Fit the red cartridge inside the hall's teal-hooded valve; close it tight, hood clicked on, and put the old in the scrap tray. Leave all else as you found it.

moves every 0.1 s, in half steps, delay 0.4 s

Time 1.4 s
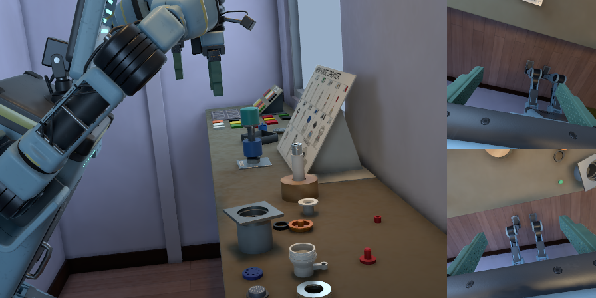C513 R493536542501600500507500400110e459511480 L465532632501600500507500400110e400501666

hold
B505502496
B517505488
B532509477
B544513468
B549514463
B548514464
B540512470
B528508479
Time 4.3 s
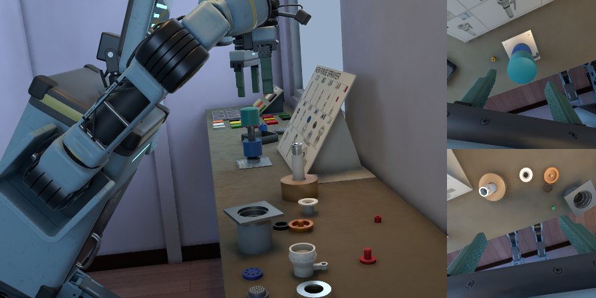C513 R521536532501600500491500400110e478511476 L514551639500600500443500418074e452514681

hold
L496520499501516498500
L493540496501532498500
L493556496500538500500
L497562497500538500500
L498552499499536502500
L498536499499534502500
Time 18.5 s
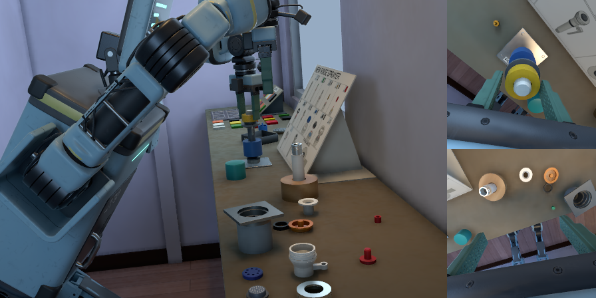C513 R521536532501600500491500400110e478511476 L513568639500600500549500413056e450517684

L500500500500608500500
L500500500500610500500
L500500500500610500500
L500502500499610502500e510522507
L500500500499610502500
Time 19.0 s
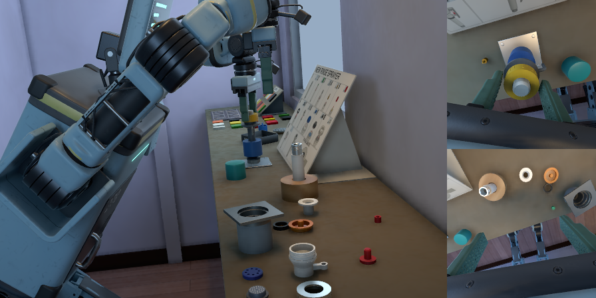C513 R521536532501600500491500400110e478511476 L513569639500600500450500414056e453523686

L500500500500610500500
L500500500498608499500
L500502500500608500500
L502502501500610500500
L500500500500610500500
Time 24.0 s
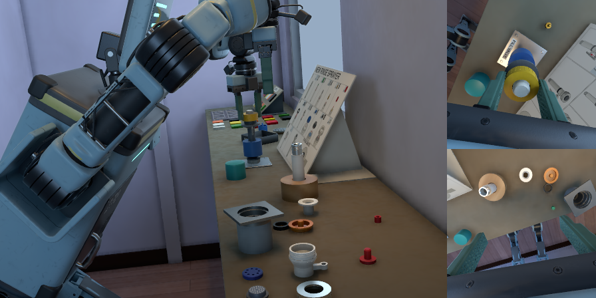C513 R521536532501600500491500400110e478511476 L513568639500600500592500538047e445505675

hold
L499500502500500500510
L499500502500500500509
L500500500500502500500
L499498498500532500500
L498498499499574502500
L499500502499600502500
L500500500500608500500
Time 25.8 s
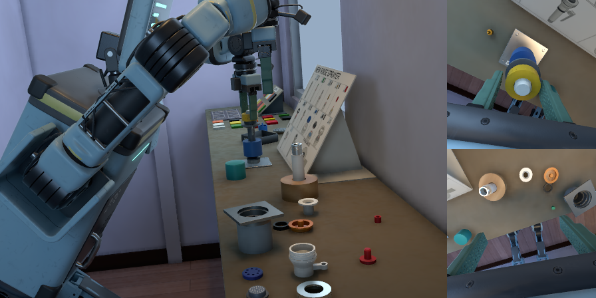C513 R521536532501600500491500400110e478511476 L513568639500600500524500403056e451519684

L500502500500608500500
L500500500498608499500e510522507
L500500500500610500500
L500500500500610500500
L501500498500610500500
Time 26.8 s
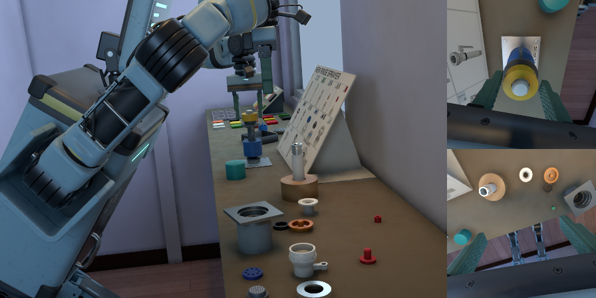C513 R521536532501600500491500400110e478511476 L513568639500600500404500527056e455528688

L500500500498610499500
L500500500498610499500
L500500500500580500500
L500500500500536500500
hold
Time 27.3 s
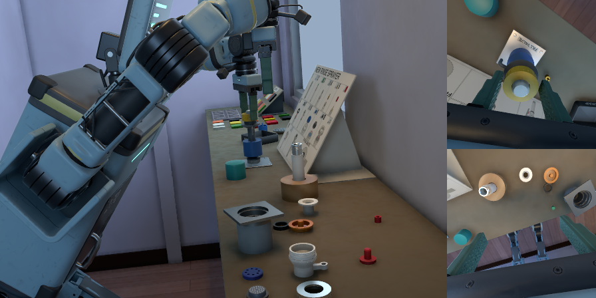C513 R521536532501600500491500400110e478511476 L513568639500600500475500597056e457532689

hold
L500500500500498500487
hold
hold
L500500500500500500493
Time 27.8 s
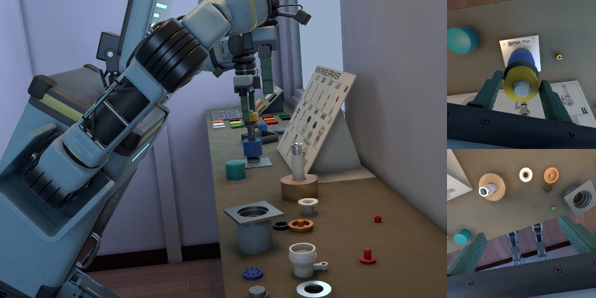C513 R521536532501600500491500400110e478511476 L513568639500600500532500595056e458533689

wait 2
L500500500500490500500
L500500500500450500500
L500500500502410501500
L500500500502394501500e499492498
L502500501502390501500
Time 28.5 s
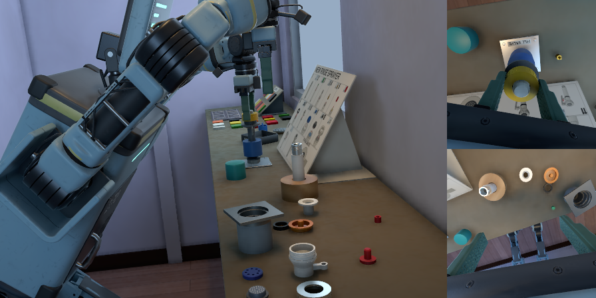C513 R521536532501600500491500400110e478511476 L513568639500600500531500595046e458533689

L501500502502390501500
L501500502502390501500
L499500502502390501500
L499500504502390501500e497492497
L499500504502390501500
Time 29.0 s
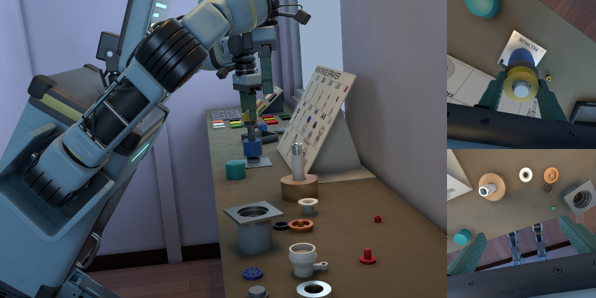C513 R521536532501600500491500400110e478511476 L513568639500600499456501590046e457531689

L499500504502390501500
L499500504502390501500
L497500503501390502500
L496500505501390502500
L496500505501390502500e493486496
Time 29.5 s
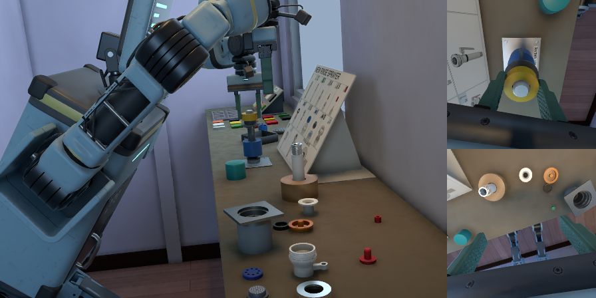C513 R521536532501600500491500400110e478511476 L513568639501600499400501507046e455528688

L497500503501390502500
L495500503502390501500
L495500503502390501500
L495500503501390502500
L495500503501390502500
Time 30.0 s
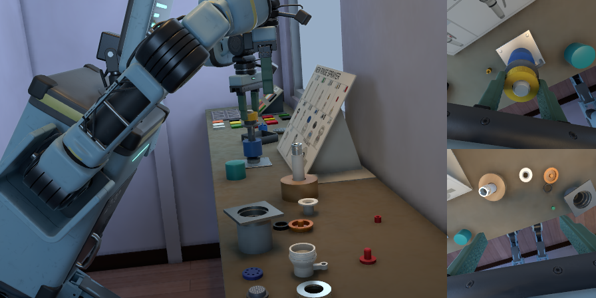C513 R521536532501600500491500400110e478511476 L514568639501600499444500417046e453524687

L496500501501392502500e490480491
L496500501500392500500
L496500501500390500500
L496498501501390502500
L496496501501390502500
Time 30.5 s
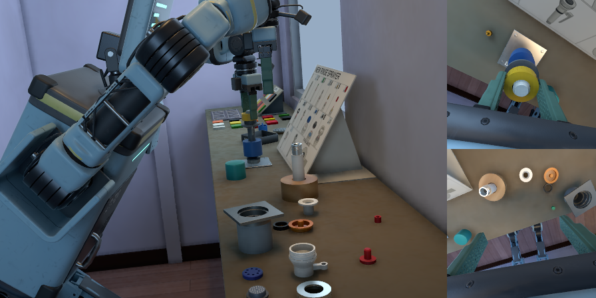C513 R521536532501600500491500400110e478511476 L514568639501600500544500410046e450517684

L496496499500390500500
L498496499500402500500
L498498499500442500500
hold
L500500500500498500500
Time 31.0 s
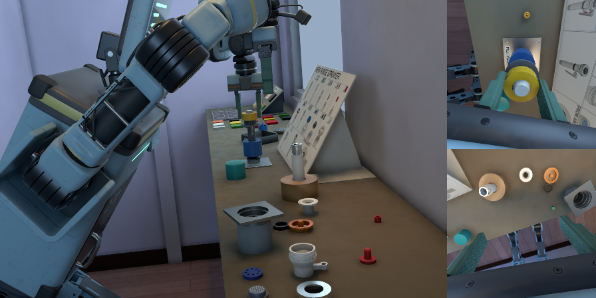C513 R521536532501600500491500400110e478511476 L513568639500600500600500492046e447510679

hold
L500498500
L500490500
L501478502500504500500
L501468502500518500500
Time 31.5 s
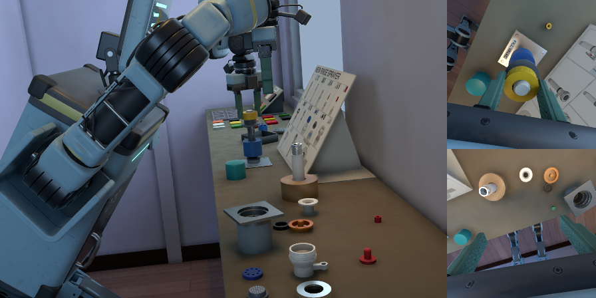C513 R521536532501600500491500400110e478511476 L513567639500600500592500538046e445505675

L502462492500532500500
L509462463500536500500e524504495
L515466434502538501500e548506487
L519486412502538501500e564510479
L523508400500538500500e571508471
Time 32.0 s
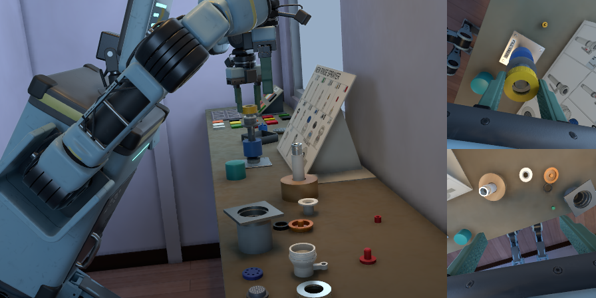C513 R521536532501600500491500400110e478511476 L513561639500600500597500526046e445505675

L520532402498538499500e574514469
L518554411498538499500e572526475
L514578431498538501500e565538484
L510596453498538501500e553536490
L505604474498538499500e540536499
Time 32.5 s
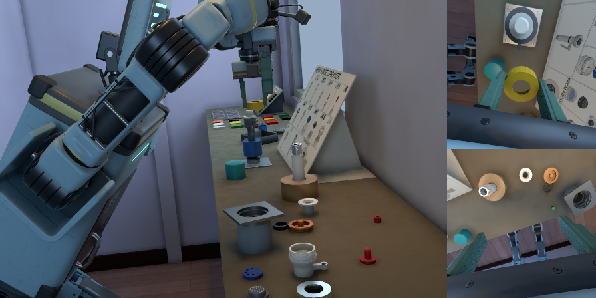C513 R521536532501600500491500400110e478511476 L518558618500600501600500493046e458506670

L501606488498538499500e532538505
L499602496498538499500e529540506
L500592500498538499500e526538505
L500570500500538500500e522532504
L498546501500534500500
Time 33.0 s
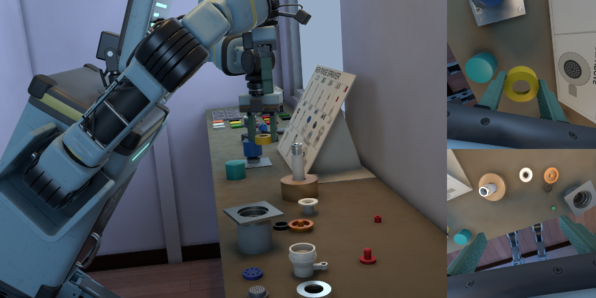C513 R521536532501600500491500400110e478511476 L520582604500600501591501457046e475515665

L498526499500520500500
L498516499500506500500
L500506500
hold
hold
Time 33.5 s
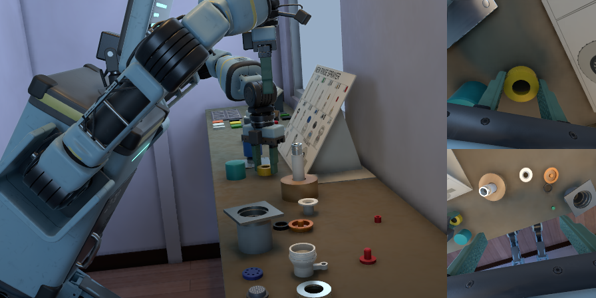C513 R521536532501600500491500400110e478511476 L520601604500600500571500430046e481524666

L502502501500498500512
hold
hold
hold
L498494501500504500500
L499474502500516500500
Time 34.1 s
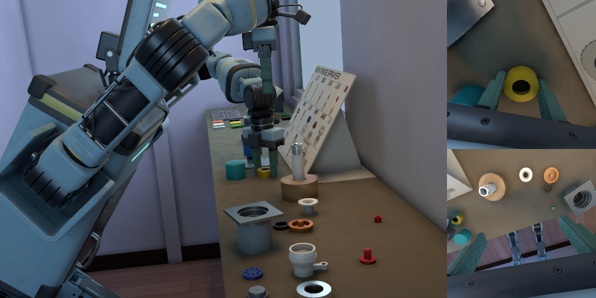C513 R521536532501600500491500400110e478511476 L520603604500600500571500429053e482525666

L500450500500528500500
L501422498500532500500
L502402501500532500500
L500394506500532500500
L498394514500534500500e477482506
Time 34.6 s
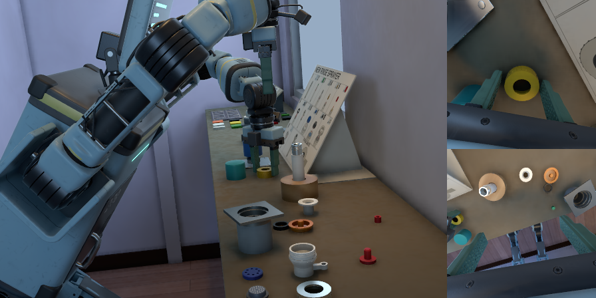C513 R521536532501600500491500400110e478511476 L520600604500600500567500426058e481524667

L495398530501534502500e475488514
L490406547501532502500e470494523
L486426571500532500500
L482450591500532500500
L479472602500532500500
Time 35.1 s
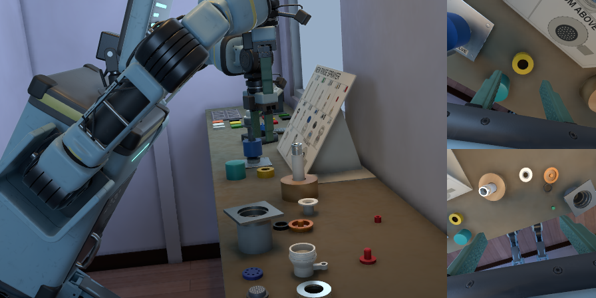C513 R521536532501600500491500400110e478511476 L520574605501600500541499409058e475518668

L479494600502534501500
L482524582502534501500
L488544557502532501500
L494546529502532501500
L500536508500530500500
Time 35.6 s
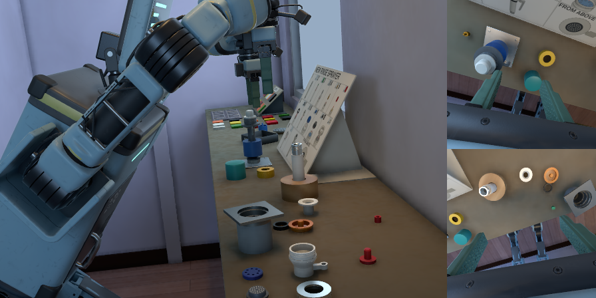C513 R521536532501600500491500400110e478511476 L516556626501600499511499401058e464521680

L500520500500518500500
hold
hold
hold
L503498497
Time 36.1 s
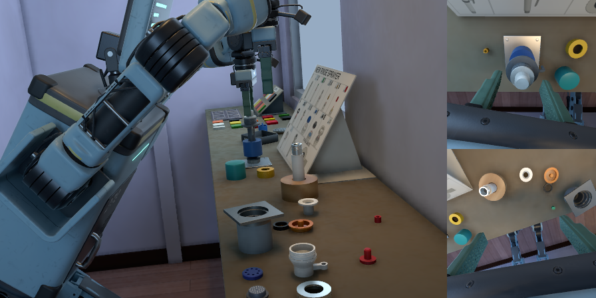C513 R521536532501600500491500400110e478511476 L513565639501600500479500402058e458532689

hold
L502500499
hold
L500500500
hold
L500500500500500500461
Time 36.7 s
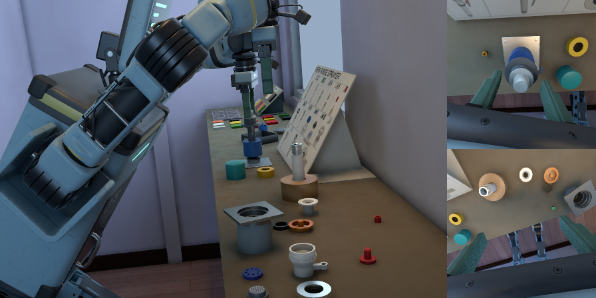C513 R521536532501600500491500400110e478511476 L513566639501600500477500403058e458532689

hold
L500500500
hold
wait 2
L500498500
L500490500499500502497e504502499
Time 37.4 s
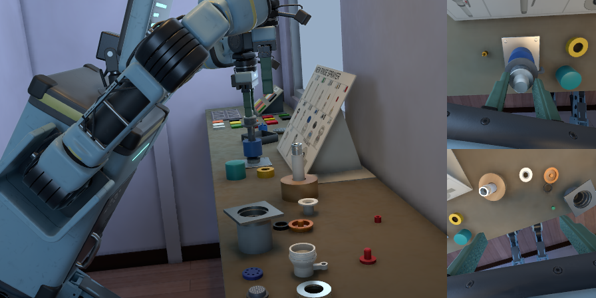C513 R521536532501600500491500400110e478511476 L514566639501600500477500403028e458532689

L500480500
L498470508
L492460519
L482468547e469498512
L473484578e449510525
L469500593e439524532
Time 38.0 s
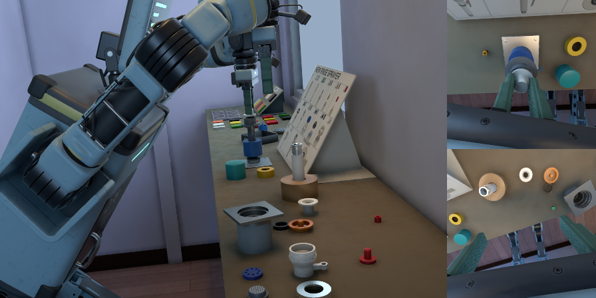C513 R521536532501600500491500400110e478511476 L514564639500600500477500403021e459531688

L466514594e440536533
L468536587e449552531
L474554576e459562528
L483556551
L490550526
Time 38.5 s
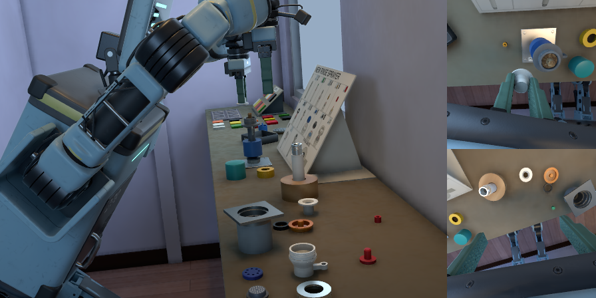C513 R521536532501600500491500400110e478511476 L508558654500600499477499403021e449533693

L493546517
L494544515
L497536512
L499524504
Re500500500 L501518496502502501500e496500501
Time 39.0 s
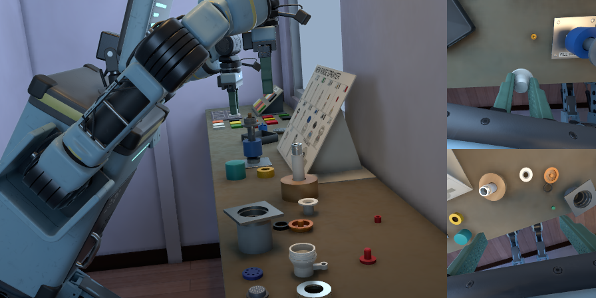C513 R521536532501600500491500400110e478511476 L502570671500600499477499403021e439549700

L507516492502504501500e486458498
L504516495e466428496
L494522507500498500500e454422493
L491524510e464450494
L496522505e484482497
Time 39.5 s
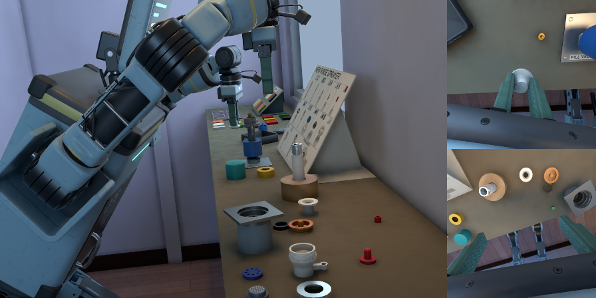C513 R521536532501600500491500400110e478511476 L502579673499600500477500403021e438558701

L499520502
L499518502
L500518500
L498538499
L500564500
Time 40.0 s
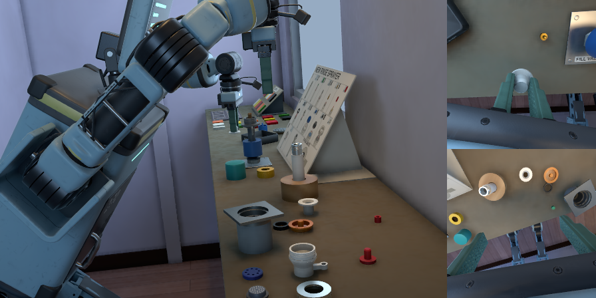C513 R521536532501600500491500400110e478511476 L501584674500600500477500403021e431544700

L500564500
L500550500
L500532500
L498518499
L500508500
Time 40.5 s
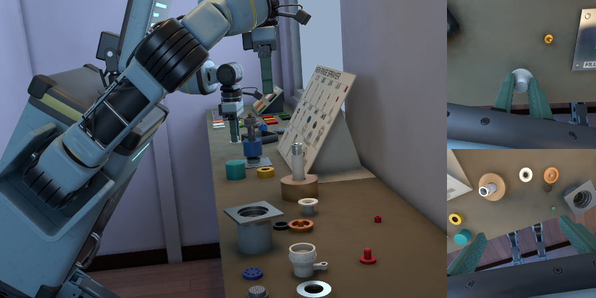C513 R521536532501600500491500400110e478511476 L501594674500600500477500403021e429544700

L500504500
hold
hold
L500500500
hold
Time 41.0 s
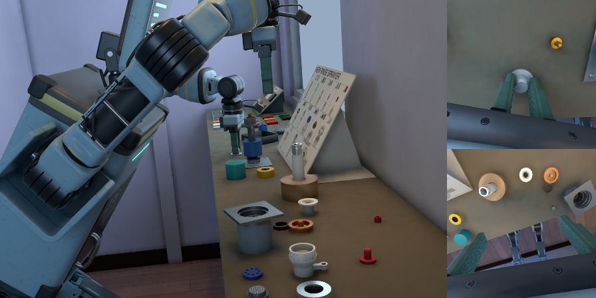C513 R521536532501600500491500400110e478511476 L501602674500600501477500403021e429544700

hold
hold
L500500500500500500511
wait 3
L500496500
L500480500500502500500
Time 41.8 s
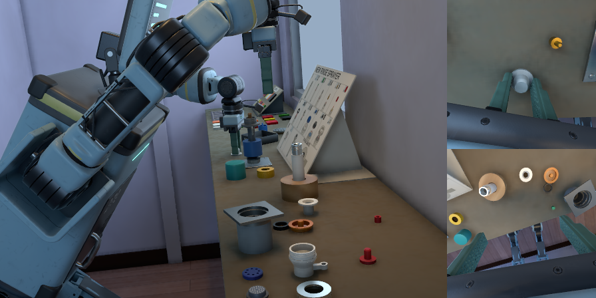C513 R521536532501600500491500400110e478511476 L501602674500600500477500403032e429544700

L500458500500506500500
L502428501500506500500
L502408501500506500500
L501398496499506502500e509462490
L503396488499506502500e502410473
L511400468500506500500e509396461
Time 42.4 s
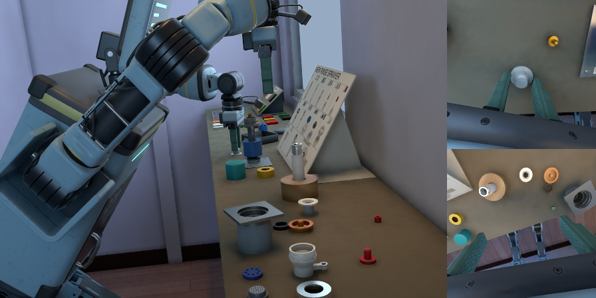C513 R521536532501600500491500400110e478511476 L501597674500600500475500403032e429544700

L519408449e519408458
L526430431500506500500e530420455
L531452415500506500500e539428451
L534476406498506499500
L534494404498506499500e550456456
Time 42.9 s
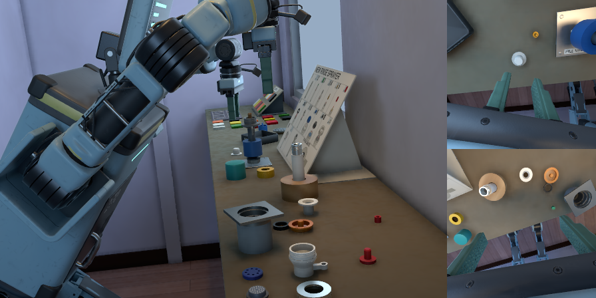C513 R521536532501600500491500400110e478511476 L502570671500600500470500405032e431529695

L528518419498506499500e546474465
L520536439498506499500e536488477
L511540470
L503534490499504498500
L500520500
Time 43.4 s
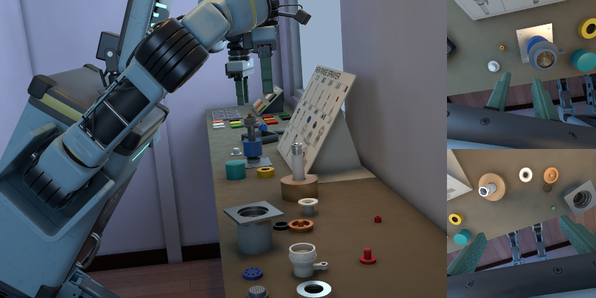C513 R521536532501600500491500400110e478511476 L511558647499600500464500407032e443511681

L499506502500502500500
hold
hold
hold
L499500502500500500476
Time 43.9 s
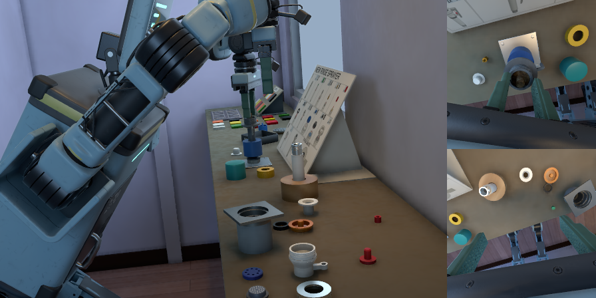C513 R521536532501600500491500400110e478511476 L513567639500600500460500408032e448510679

hold
L500500500
hold
L501498498500500500496
L500492500
L500482500
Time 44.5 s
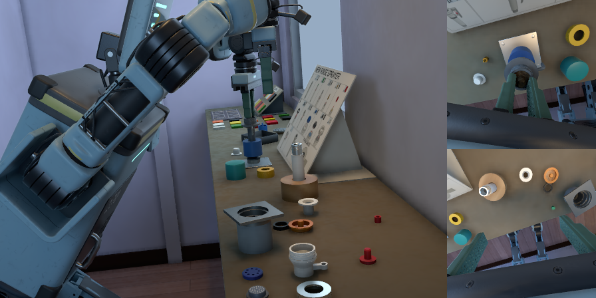C513 R521536532501600500491500400110e478511476 L513567639500600500460500409012e448510679

L500474500
L500472500
L500468500
L502462509
L507466542500500500504
L511476576
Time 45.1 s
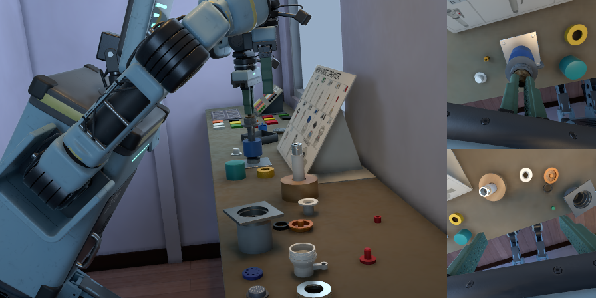C513 R521536532501600500491500400110e478511476 L513564639500600500460500409010e447509678

L513488598
L515498604
L515500606
L515500606
L515500606
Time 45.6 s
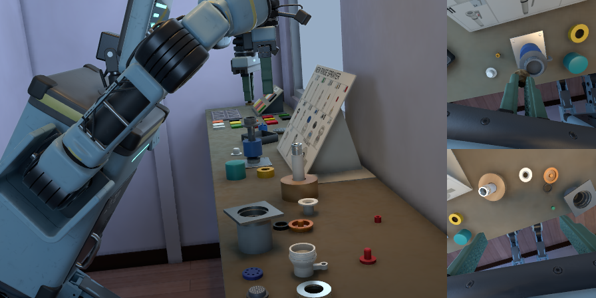C513 R521536532501600500491500400110e478511476 L515555648500600500459500409011e445510680

L515502606
L517504607
L517508607
L515520604
L513538598
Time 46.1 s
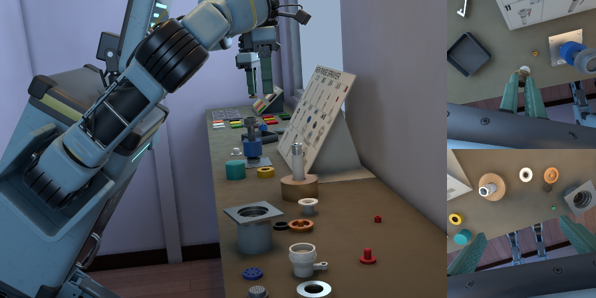C513 R521536532501600500491500400110e478511476 L519554679500600499460499409011e445519687

L512562581
L509580563
L507586542
L504580522
L502560509
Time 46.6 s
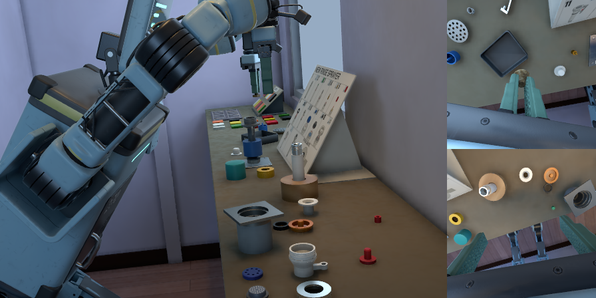C513 R521536532501600500491500400110e478511476 L523559705500600499460499409011e451523687

L501540502e496512507
L500520500e498500501
Le500498500
hold
hold
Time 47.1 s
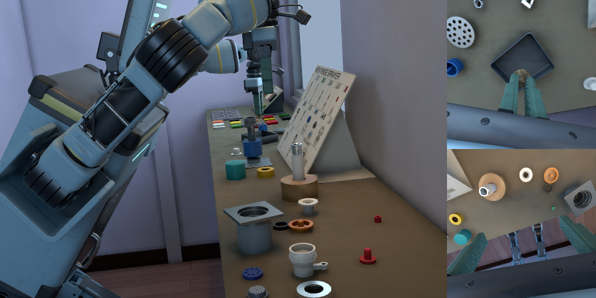C513 R521536532501600500491500400110e478511476 L525580715500600500460500409011e451533692

L495516496
L489536495
L490556497
L496564499
L500558500
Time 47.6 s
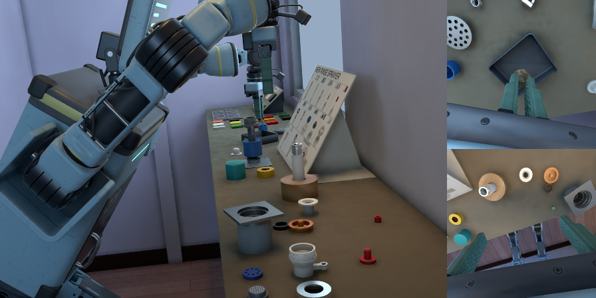C513 R521536532501600500491500400110e478511476 L525582715500600500460500409011e451533692

L500540500
L498526499
L500516500
L500508500
hold
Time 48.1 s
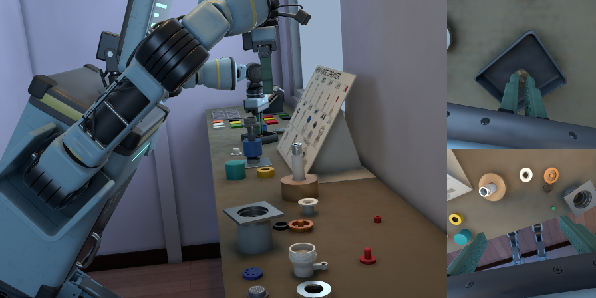C513 R521536532501600500491500400110e478511476 L523597715500600500460500409011e448540695

hold
L502502501
hold
hold
hold
L500500500
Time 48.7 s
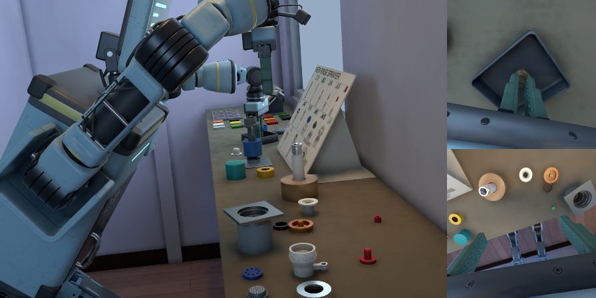C513 R521536532501600500491500400110e478511476 L523599715500600500460500408011e448541696

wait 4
L500500500500500500519
hold
hold
hold
L500490500
L498472499
L500444500
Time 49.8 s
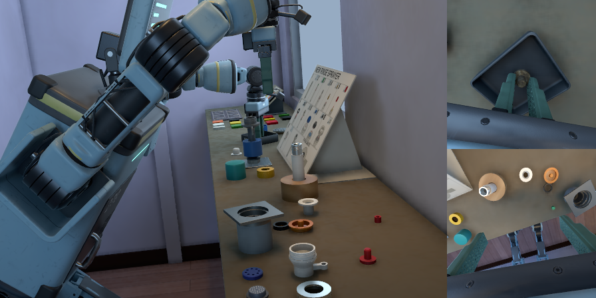C513 R521536532501600500491500400110e478511476 L523599715500600500460500408027e448541696

L500416500
L501398496
L500394487
L500400471
L501408452
